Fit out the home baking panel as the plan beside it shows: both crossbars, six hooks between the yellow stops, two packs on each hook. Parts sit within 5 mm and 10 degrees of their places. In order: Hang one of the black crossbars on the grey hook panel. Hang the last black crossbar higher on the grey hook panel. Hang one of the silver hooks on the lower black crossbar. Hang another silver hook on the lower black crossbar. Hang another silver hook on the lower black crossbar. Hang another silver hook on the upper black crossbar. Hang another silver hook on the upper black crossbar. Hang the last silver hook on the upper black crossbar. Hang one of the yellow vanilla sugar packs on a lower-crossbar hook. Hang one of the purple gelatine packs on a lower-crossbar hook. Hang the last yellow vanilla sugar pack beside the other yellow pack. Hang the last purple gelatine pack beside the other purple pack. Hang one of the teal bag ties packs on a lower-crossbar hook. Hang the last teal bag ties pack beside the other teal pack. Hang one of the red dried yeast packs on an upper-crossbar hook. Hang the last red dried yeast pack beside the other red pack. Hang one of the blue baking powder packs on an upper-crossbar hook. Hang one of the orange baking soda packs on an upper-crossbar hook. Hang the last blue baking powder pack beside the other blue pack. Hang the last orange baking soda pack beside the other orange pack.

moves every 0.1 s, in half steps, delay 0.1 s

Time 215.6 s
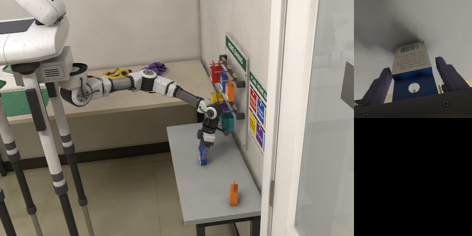C528 R514760629476597498511501401074e452679673

R502502500505500457500
R502504498505500455500
R502500500503500455500
R500500502503500455500e460492537
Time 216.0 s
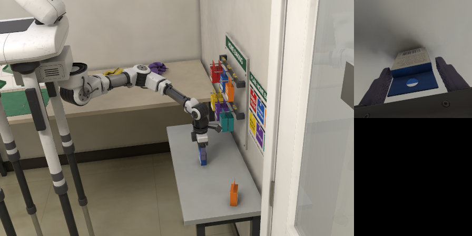C528 R515760629505600502511501401074e444676683

R502498500503500455500
R502498500505500455500
R500498500505500457500
R500496498503500461500
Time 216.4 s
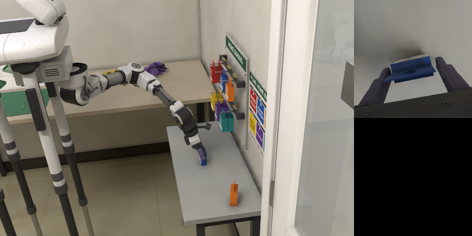C528 R515760629537593505512501401074e435676689

R502496498502500470479
R502498500502500482500
hold
hold
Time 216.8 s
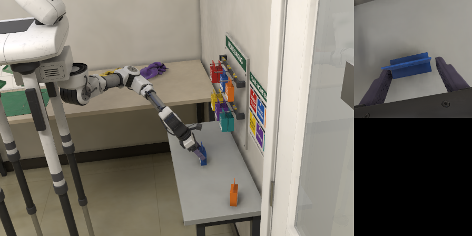C528 R515759629556583507512501401074e429681692

hold
R500500500
hold
R500500500500500500497
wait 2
R500478500
R502454504
